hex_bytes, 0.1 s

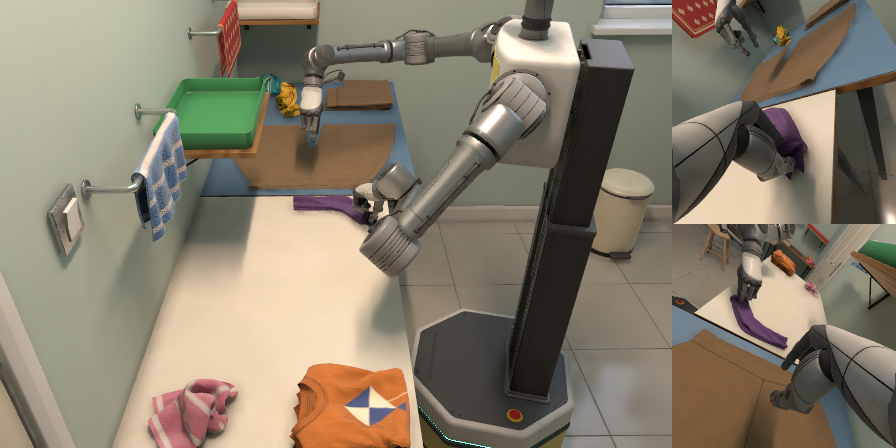R -73 840 1736, -1 100 0, -17 -1 -99, 22, tips 14 24 134, 16 78 136, 7 47 80, -11 43 72. L 90 966 1441, -6 99 8, 59 10 -80, 1, tips 16 -38 134, 17 -63 135, 7 -47 80, -11 -43 71. Base. Camera 984, 0 57 82, 100 1 0

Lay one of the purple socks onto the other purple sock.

800800800800800800C9D8008008008008008008008008008008008008017F4803800800800FFD800800800808810801800800800800800800800800800
